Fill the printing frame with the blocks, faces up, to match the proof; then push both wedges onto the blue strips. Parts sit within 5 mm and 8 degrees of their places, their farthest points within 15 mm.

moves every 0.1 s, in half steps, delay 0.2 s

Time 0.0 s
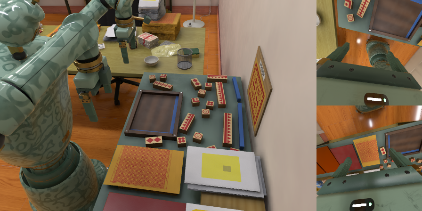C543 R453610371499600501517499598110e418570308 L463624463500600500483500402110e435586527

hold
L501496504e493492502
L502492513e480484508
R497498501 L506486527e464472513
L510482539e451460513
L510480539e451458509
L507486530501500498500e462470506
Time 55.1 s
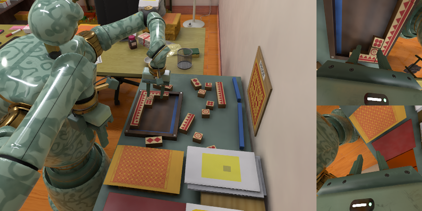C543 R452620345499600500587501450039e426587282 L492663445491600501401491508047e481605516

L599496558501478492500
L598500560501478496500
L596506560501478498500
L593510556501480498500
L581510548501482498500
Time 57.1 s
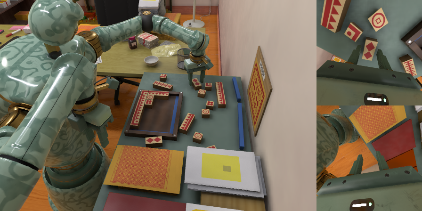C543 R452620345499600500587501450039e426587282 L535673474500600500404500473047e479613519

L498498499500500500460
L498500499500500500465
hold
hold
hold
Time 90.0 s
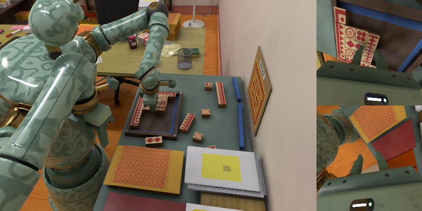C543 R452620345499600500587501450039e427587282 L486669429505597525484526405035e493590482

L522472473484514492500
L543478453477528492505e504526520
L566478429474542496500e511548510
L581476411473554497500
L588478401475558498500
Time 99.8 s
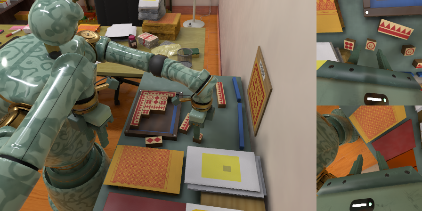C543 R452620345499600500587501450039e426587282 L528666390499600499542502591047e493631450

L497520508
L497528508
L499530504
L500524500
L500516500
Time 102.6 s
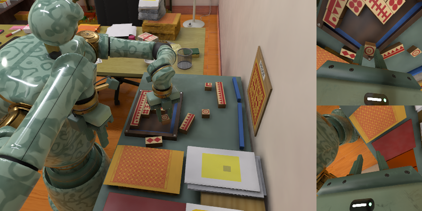C543 R452620345499600500587501450039e426587281 L492662408501600500599499517030e496628477

L447502526501542503500e499492521
L466502518501526503500e498494512
L482500509500512500500e498498506
L492500504500504500500
hold
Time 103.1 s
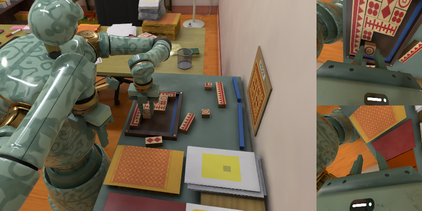C543 R452620345499600500587501450039e426587281 L479662415500600500599500484030e495627481

hold
L499514496
L500528494
L501534496498500499500
L501530498
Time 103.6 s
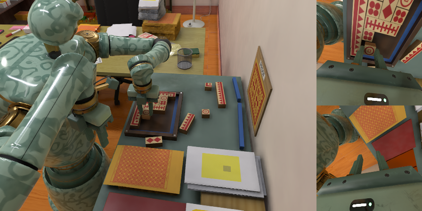C543 R452620345499600500587501450039e426587282 L479665414500600500599501483030e495629481

L500522500
L499512502
L499506502
L499502502500500500510
L499502502500500500505
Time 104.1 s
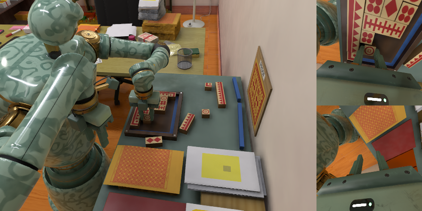C543 R452620345499600500587501450039e426587281 L479671414500600500599500483030e493635482

L499500502501500503500
L500494500504500514500
L500490500506500527500
L500490500506500534500
L497492501504500531500
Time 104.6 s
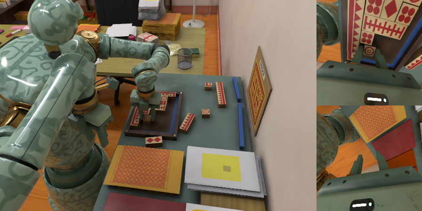C543 R452620345499600500587501450039e426587281 L479670414490599502598511483035e494634482

L489496503504500520500
L482498504
L482500504
L486500504
hold
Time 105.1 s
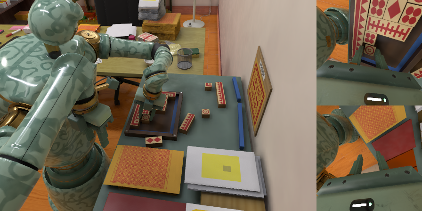C543 R452620345499600500587501450039e426587282 L477669415474597504595526484035e494634482

hold
hold
L503486499499500496500
L506476494499500491500
L511476474497494484500
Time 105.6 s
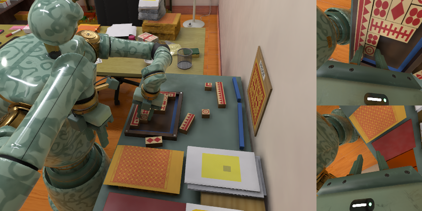C543 R452620345499600500587501450039e426587281 L476668415475597504595525484035e494633482

L517484451496488480537
L527490420498480476500e510488425
L533494401498476476500
L531500407498478480500
L525504426499482485500
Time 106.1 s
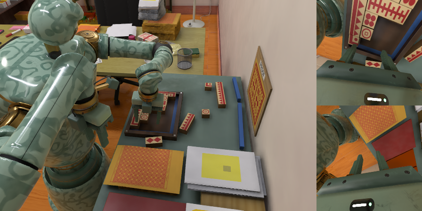C543 R452620345499600500587501450039e427587282 L482664399493600501600507496072e496628467

L517506449499488489500
L510506465497492495500
L504504482
hold
hold
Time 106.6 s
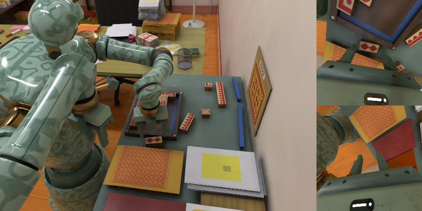C543 R452620345499600500587501450039e427587282 L486666387500600500600500507072e495627456

hold
L500516500
L500530500502500501500
L497532501
L497524501
hold
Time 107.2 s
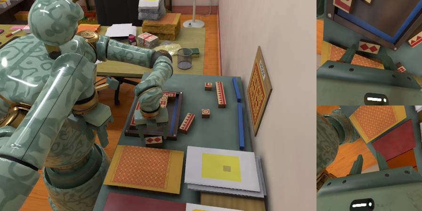C543 R452620345499600500587501450039e426587282 L486670386500600501600500507072e495631456

hold
L500500500
L500500500500500500460
L498500499500500500460
L498500499500500500460
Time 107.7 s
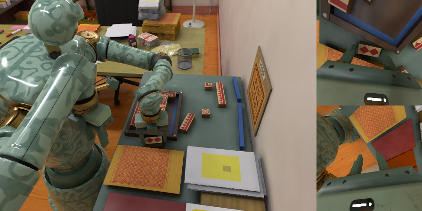C543 R452620345499600500587501450039e426587282 L486673387500600501600500507071e494633456

L500500500500500500490
L500500500500500500490
L499500502500500500490
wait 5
L498476499
L499452502
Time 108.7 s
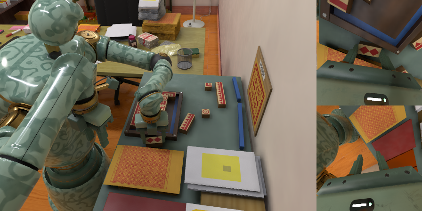C543 R452620345499600500587501450039e426587282 L486673387500600501600500507061e494633456

L498442506500494500500
L497448514500482500500e509456511
L499476535500454500500
L499502554500426500500
L497506565500412500500
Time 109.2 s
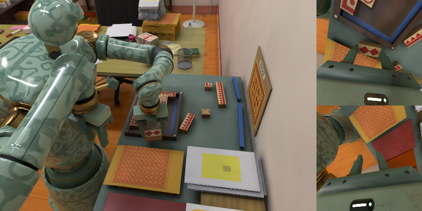C543 R452620345499600500587501450039e426587282 L486661389500600500599500516061e497622459

L495496566502412501500
L495490566502412501500
L495492564502412501500
L496496556500424500500e494474557
L498498544500440500500
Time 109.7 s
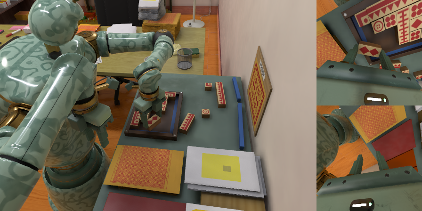C543 R452620345499600500587501450039e426587281 L485661405500600500557500582061e497612477

L498500531501458503500
L497500520501474503500
L499500510500488500500
hold
hold
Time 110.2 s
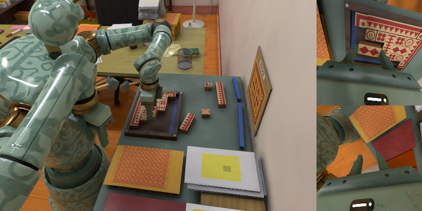C543 R452620345499600500587501450039e427587281 L485661414499600500518500598061e496609485

hold
L498516499500500500500
L499532497
L499538497
L498532499498500499500
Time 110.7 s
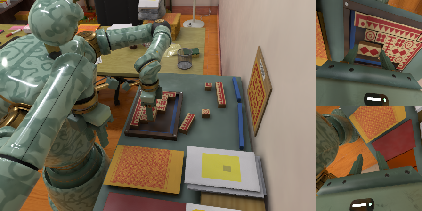C543 R452620345499600500587501450039e427587282 L485665414499600500517500599061e496612485

L496520501
L494512500
hold
L496502501500500500510
L497502501499500502505
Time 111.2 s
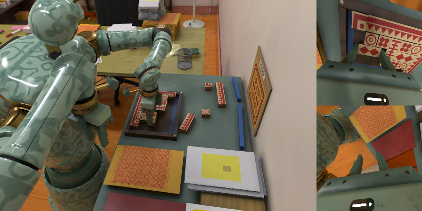C543 R452620345499600500587501450039e427587282 L484670414500600500517500599061e496616485

hold
hold
L498498499503500499500
L498496499507500498500
L500492500514500496500
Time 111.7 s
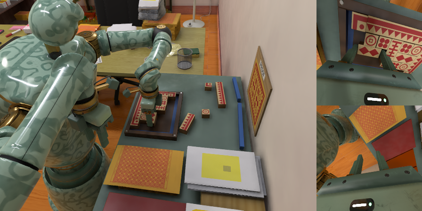C543 R452620345499600500587501450039e427587282 L484671414499600500517500599066e496616485

L499490502518500496500
L501492504518500498500
L503494511511500499500
L502498518
L501500515
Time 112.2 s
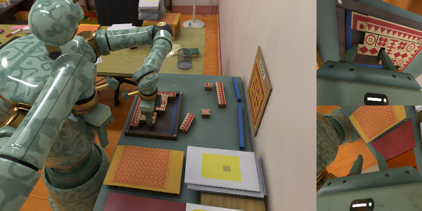C543 R452620345499600500587501450039e427587282 L484669415501599513517487598066e497609478

L501500511
hold
L499498502
hold
hold
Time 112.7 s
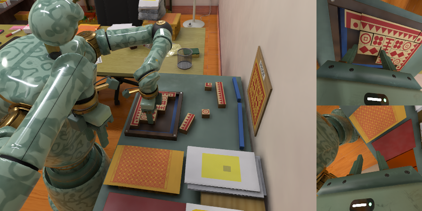C543 R452620345499600500587501450039e427587282 L484669418501599513517487598066e497609481

L497486497499500502500
L501474492496496505500
L516468476493480508500
L539470458490462509471
L560468436487444508500
L576466418485432506500
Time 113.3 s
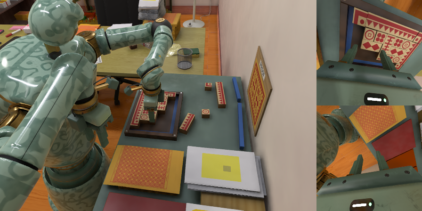C543 R452620345499600500587501450039e427587282 L488663413494599508504492600058e497606480

L585466410486426504500
L586472407489422503500
L589478405491420503500
L588482407492422504500
L577488422496434501500
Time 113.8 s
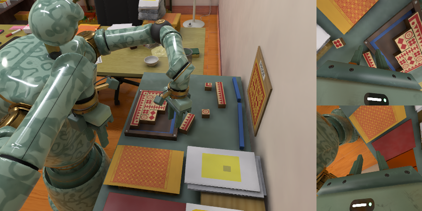C543 R452620345499600500587501450039e427587282 L510656390489599492440500580037e497602463

L563494439496446499500
L544500458499462497500
L528504473499476497500
L513504487
L503500497499496497500
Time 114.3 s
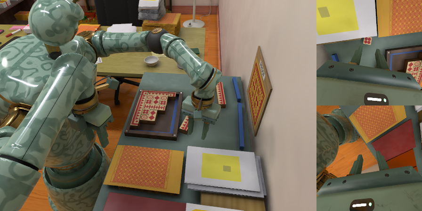C543 R452620345499600500587501450039e427587282 L525655375492599486412500547037e494603446

hold
hold
L496514501
L494532500502502501500
L496548501
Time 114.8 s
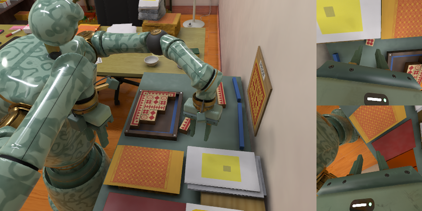C543 R452620345499600500587501450039e427587282 L525656375493599485411501546037e494603446

L498554499
L499554502
L499548502
L499536502
L498522499
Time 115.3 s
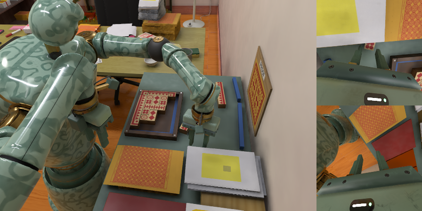C543 R452620345499600500587501450039e427587282 L525670375492599486411500546037e494611446

L498510499
hold
hold
L500498500500500500463
hold
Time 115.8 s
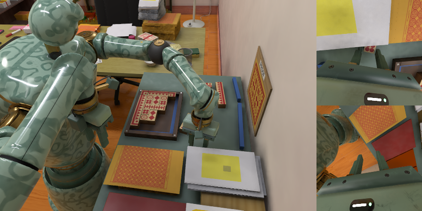C543 R452620345499600500587501450039e427587282 L525673375493599486411500546037e494613446

L498500499
hold
hold
L499500502
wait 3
L499488502
L499476504
L499466504
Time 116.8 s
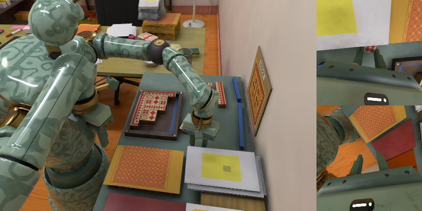C543 R452620345499600500587501450039e427587282 L525672375492599486411500546030e494613446

L498464506
L498474512
L496486520500504500500e505486523
L483488532500518500500e509488537
L468484544500536500500e510488552
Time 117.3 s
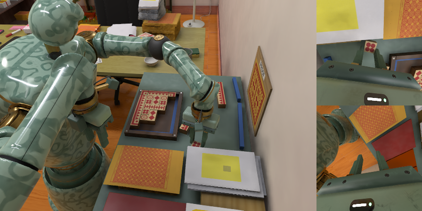C543 R452620345499600500587501450039e427587282 L524665378493599486412500547030e495609449

L452482562502556501500
L440482577501570503500
L434484583501576503500
L433488585501578503500
L435494586503578503500
